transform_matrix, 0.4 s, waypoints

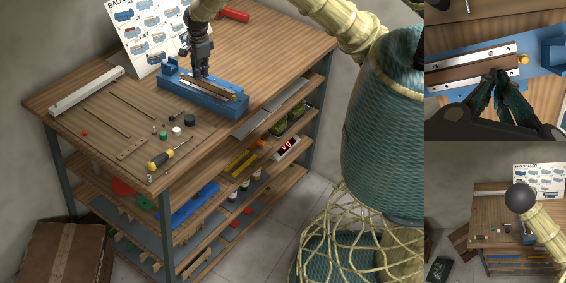R 617 -434 81, -4 -2 -100, 44 -90 0, 7. Base. Camera 601 1130 1276, -1 -71 -70, -100 1 0
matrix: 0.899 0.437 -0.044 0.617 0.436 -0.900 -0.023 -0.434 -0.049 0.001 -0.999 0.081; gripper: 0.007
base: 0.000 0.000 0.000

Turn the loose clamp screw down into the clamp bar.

matrix: 0.895 0.444 -0.043 0.618 0.443 -0.896 -0.022 -0.433 -0.048 0.001 -0.999 0.081; gripper: 0.022
